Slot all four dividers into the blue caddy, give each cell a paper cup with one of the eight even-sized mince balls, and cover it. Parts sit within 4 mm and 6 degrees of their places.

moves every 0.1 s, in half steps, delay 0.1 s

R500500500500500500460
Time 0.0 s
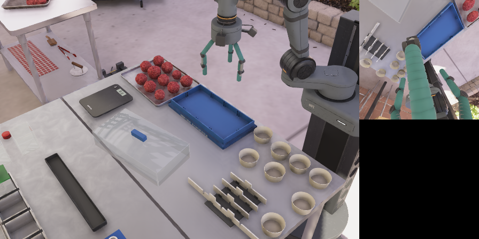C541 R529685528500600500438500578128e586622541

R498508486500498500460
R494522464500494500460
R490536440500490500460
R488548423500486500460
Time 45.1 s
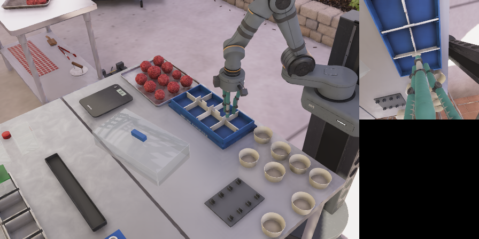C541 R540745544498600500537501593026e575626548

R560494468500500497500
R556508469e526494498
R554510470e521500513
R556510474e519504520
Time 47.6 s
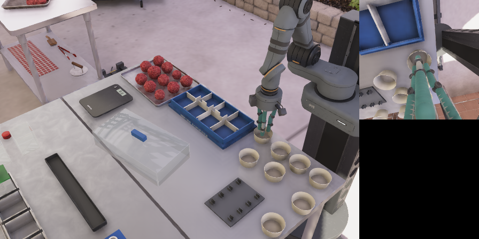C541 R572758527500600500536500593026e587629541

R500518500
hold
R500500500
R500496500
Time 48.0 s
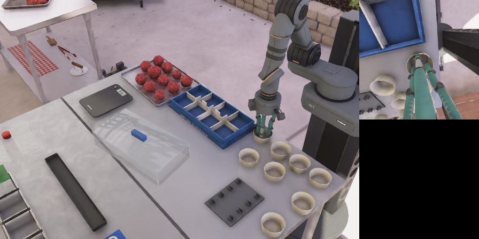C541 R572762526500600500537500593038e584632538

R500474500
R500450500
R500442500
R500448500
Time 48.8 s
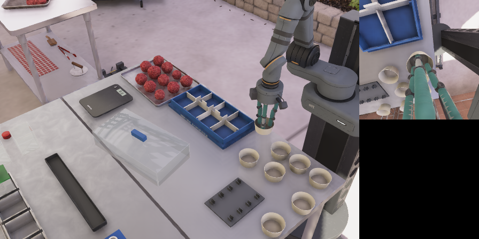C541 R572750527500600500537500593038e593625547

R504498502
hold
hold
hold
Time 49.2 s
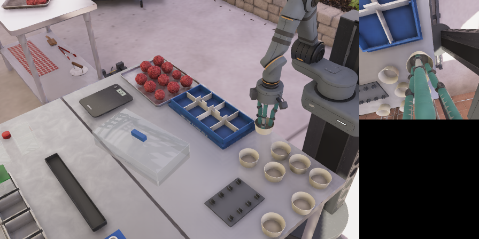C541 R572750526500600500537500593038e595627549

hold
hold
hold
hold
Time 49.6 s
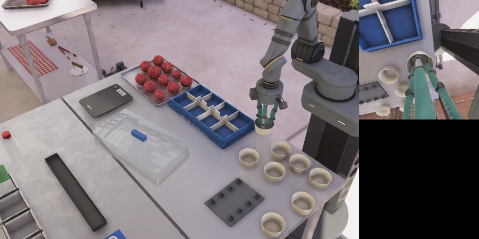C541 R572750526500600500537500593038e595627549

R484498521
R464494543
R445492561
R435490573
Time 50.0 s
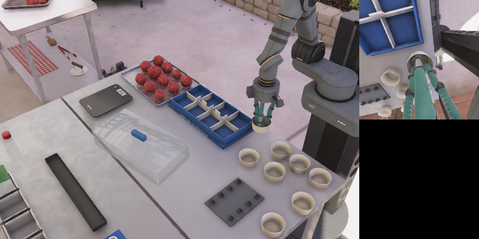C541 R568749531500600500537500593038e594627551

R429490579
R427490580
R429490582
R429490579
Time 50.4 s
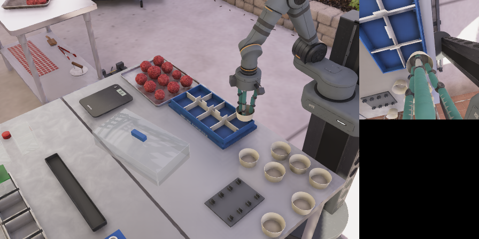C541 R553747548501600499537500593038e589628560

R427490580
R427490580501498501500
R429490579
R429490579
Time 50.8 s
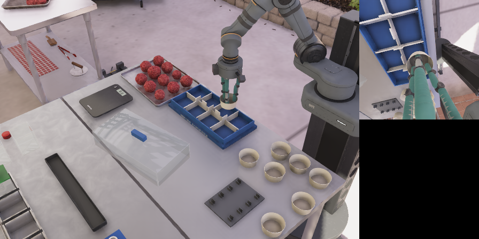C541 R538744566501600499537500593038e581631568

R427492580
R429492579
R429496579
R433504575
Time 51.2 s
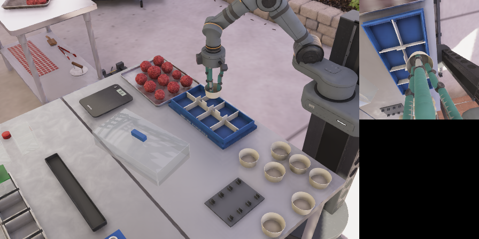C541 R523742583501600499537500593038e571638576

R448522558
R462536539
R477546522
R488550511
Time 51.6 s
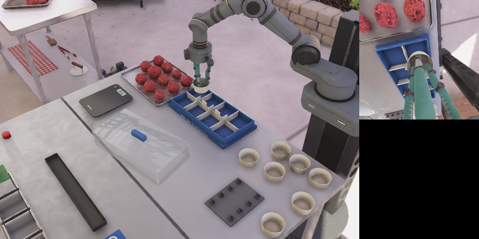C541 R511746597501600499537500593038e561647582

R494552506
R499546501
R500528500
hold
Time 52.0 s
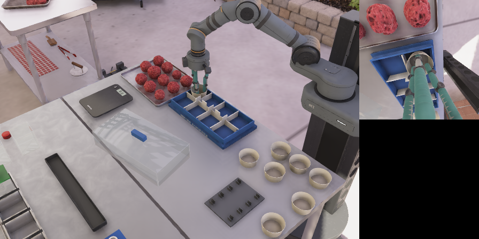C541 R510757598501600500537500593038e557653584

hold
hold
hold
R501500499
R503500497
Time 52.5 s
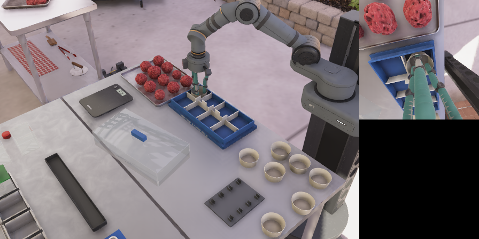C541 R510758598500600500537500593038e557653584

hold
hold
R500500500500500500490
R500500500500500500490
R500500500500500500490
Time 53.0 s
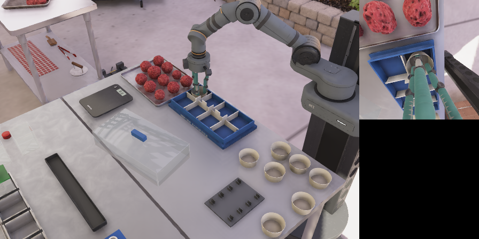C541 R510758598500600500537500593037e557653584

R500500500500500500493
R500496500
R500472500
R503450492e523478495
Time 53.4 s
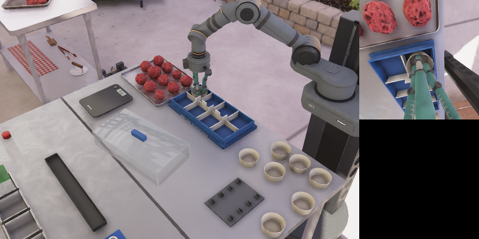C541 R510758598500600500537500593026e557653584

R514444465e529466481
R528452437
R536472416
R540492406
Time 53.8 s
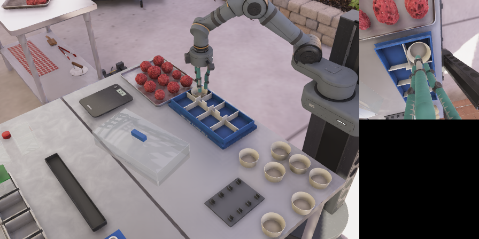C541 R513747591500600500537500593026e563645579

R541500403
R542502402
R542502402
R542502402
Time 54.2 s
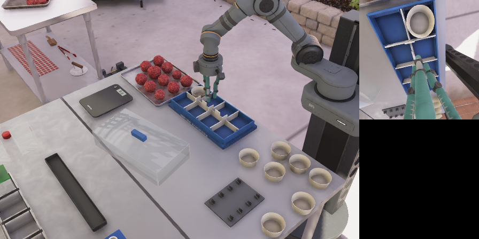C541 R522746570500600501537500593026e569638568

R542502405
R541502403
R541500403e520492454
R542500402e520496454
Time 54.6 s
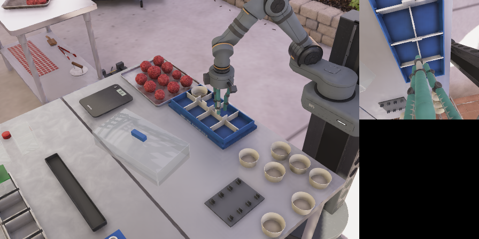C541 R531747548500600501537500593026e573634557

R543502403
R541502403
R541502403
R541502403
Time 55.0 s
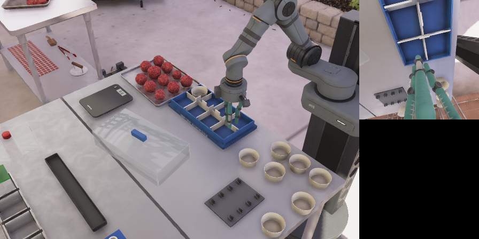C541 R540747526500600501537500593026e577632546

R541502403
R542502405
R537510415
R530518430
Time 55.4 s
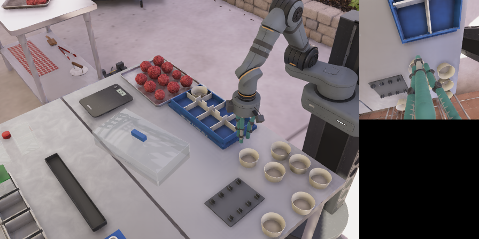C541 R548747505500600500537500593026e579632533

R518532458
R506540483
R501528499
hold
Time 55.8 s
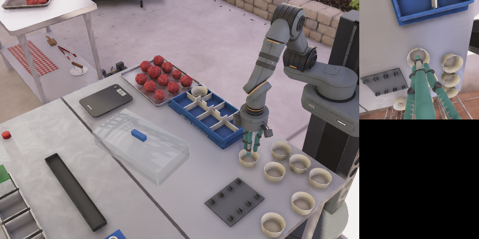C541 R553755495500600500537499593026e577636523

hold
hold
R497516500
R497530500e492522494
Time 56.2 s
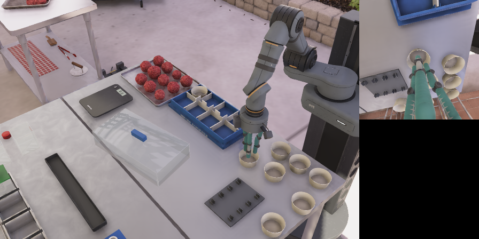C541 R553755495500600500537500593026e577636524

R499534501
R500530503500500500513
R500518500
R499506499
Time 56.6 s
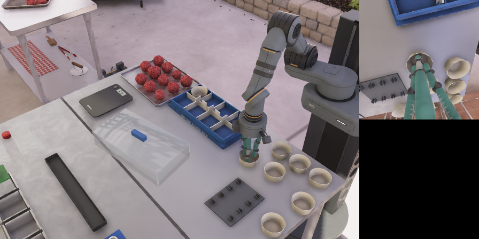C541 R552762495500600500537500593028e575641521

hold
R500496500
R500474500
R500450500
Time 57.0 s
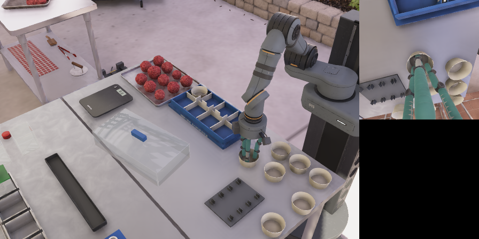C541 R552762495500600500537500593038e575641521

R501440501
R500446500
R500470500
R500490500
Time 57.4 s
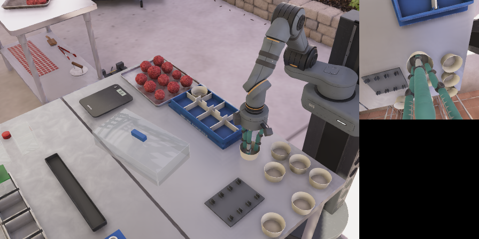C541 R552751495500600500537500593038e579635526

R500500500
hold
hold
R484498521
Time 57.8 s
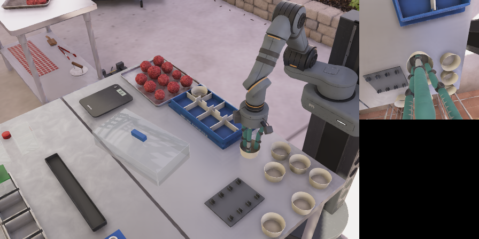C541 R552750495500600500537500593038e579634526

R468494544
R454490568
R447488581
R443488585
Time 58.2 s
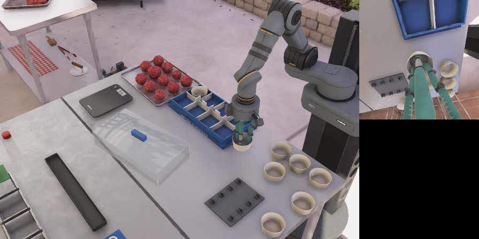C541 R545748506500600500537500593038e577634532

R440488585
R440488585
R441488586
R441488586
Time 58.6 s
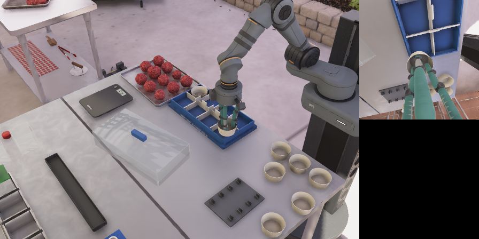C541 R532745525501600500537500593038e573633543

R440488585
R440490585e478520546
R441490586
R443488588
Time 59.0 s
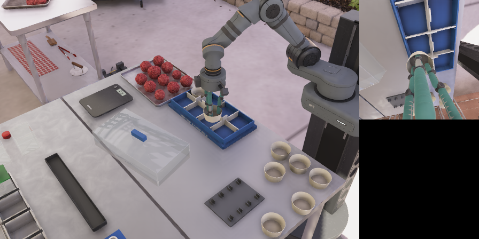C541 R519743544501600500537500593038e567636553

R440488585
R440488582
R441488583
R441490586
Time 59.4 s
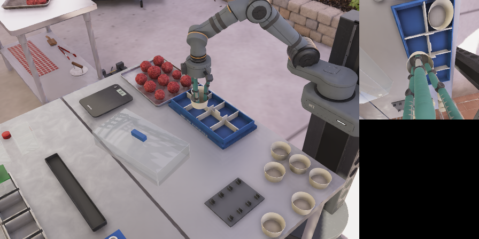C541 R507740563501600500537500593038e560641562

R441494583
R449508571
R460524557
R474538536500500503500
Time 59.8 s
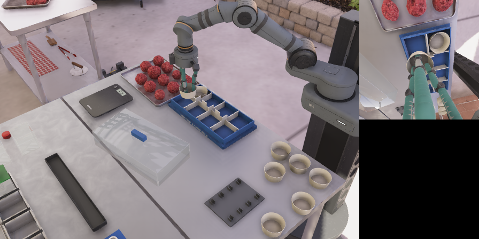C541 R495740580501600500537500593038e551650570

R484546521
R493552510
R497554503
R500552500
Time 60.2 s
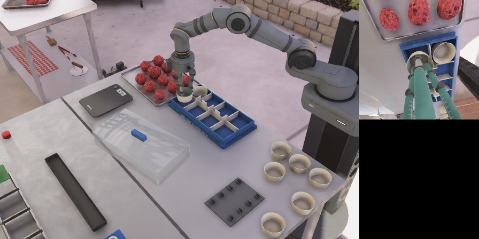C541 R492751585501600499537500593038e547657573

R500544500e497522506
R500526500e498514504
R500508500e501504501
Re501502501
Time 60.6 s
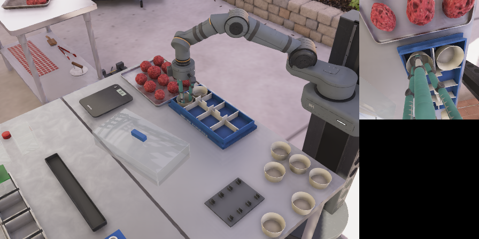C541 R492759585500600500537500593038e545662574

hold
hold
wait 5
R500500500500500500490
R500500500500500500490
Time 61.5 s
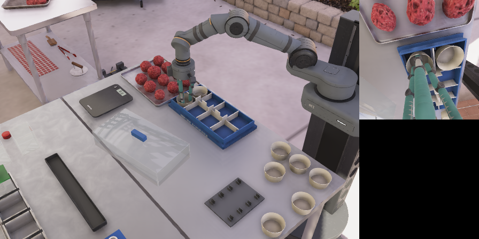C541 R492758585500600500537500593038e545662574

R500500500500500500490
R500500500500500500490
R500500500500500500497
hold
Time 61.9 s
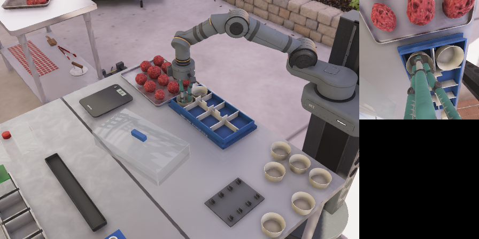C541 R492758585500600500537500593025e545662574

R501486499
R501460499
R517444486
R542444466
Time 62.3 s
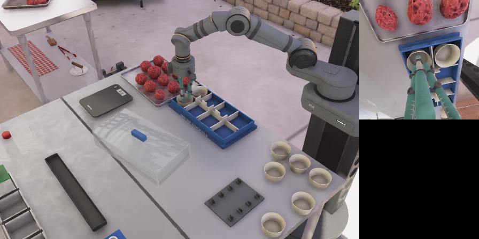C541 R493753584500600500537500593026e546660574

R562460446
R575482437
R581498431
R581502431
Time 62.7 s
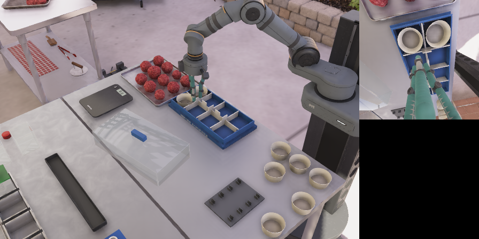C541 R507746572499600500537500593026e557646569

R581502431
R581502431e549470473
R581502431e550474474
R581500431500500497500
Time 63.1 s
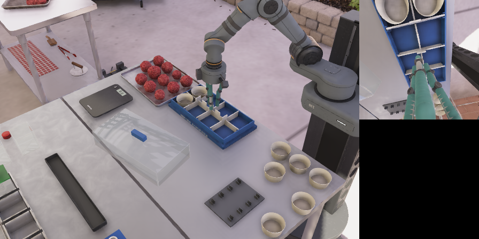C541 R524746556499600500537500593026e569637562

R581500431
R581502428
R581502428
R581502431
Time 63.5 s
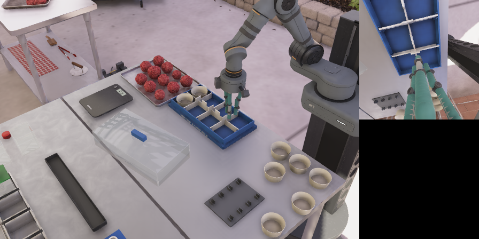C541 R542747541499600501537500593026e579631555

R581502431
R580500430
R580500430
R580502430e530496468
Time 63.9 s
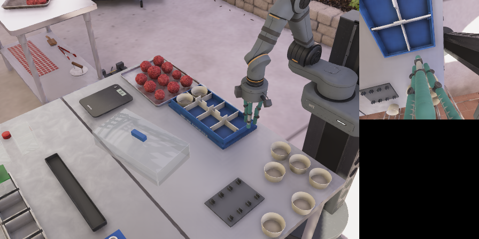C541 R560747526499600500537500593026e588627548

R581502431e530498468
R581502431e529498467
R575506434e522502460
R566514442
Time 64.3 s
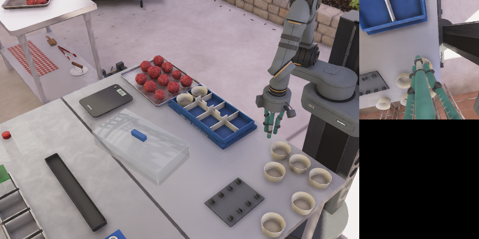C541 R577747511499600500537500593026e595626541

R546526456
R522538476
R506536492
R501518499
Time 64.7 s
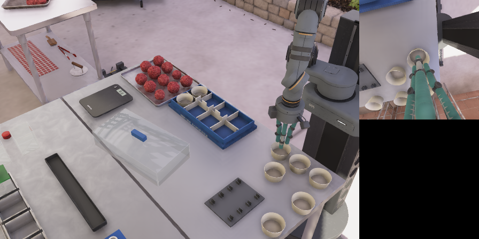C541 R585754503500600501536500593026e597629531

hold
hold
hold
R499516499
